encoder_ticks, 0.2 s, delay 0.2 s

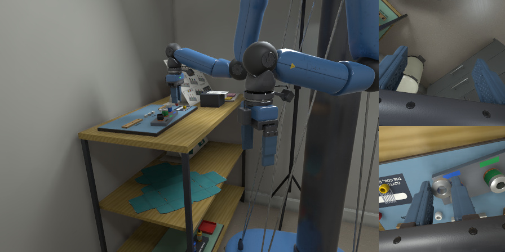R joints 40 3 108 0 -110 -4, 359 -451 951, 0 -1 -100, 59 81 0, 29. L joints 0 -23 129 0 -106 0, 288 215 939, 0 0 -100, 0 100 0, 94. Torso joints 795. Base. Camera 578 749 1200, -21 -93 -30, -97 24 -5
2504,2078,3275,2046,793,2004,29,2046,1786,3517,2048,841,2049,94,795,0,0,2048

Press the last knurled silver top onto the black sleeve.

2344,2102,3268,2049,776,2165,0,2047,1786,3517,2048,841,2049,94,795,0,0,2048
